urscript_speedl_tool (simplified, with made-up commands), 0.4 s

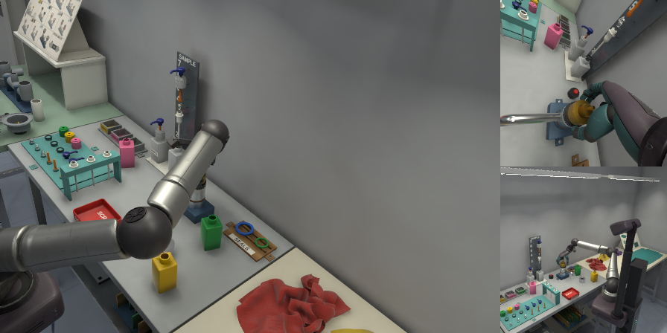R -67 712 989, 0 100 -1, -23 2 97, 58, tips 16 10 124, 24 83 125, 6 83 125, -10 41 62, -22 39 57. Base. Camera 857, 7 55 83, 99 -13 0

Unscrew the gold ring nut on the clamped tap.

speedl(in_tool([0.004, 0.001, 0.005, 0.01, -0.01, 1.85]), a=5)
rq_move(103)
set_thumb([0.000, 0.000, 0.000])
set_index([0.000, 0.000, 0.000])
set_middle([0.000, 0.000, 0.000])
set_ring([0.000, 0.000, 0.009])
set_little([0.002, 0.000, 0.002])
set_base([0.000, 0.000, 0.000])
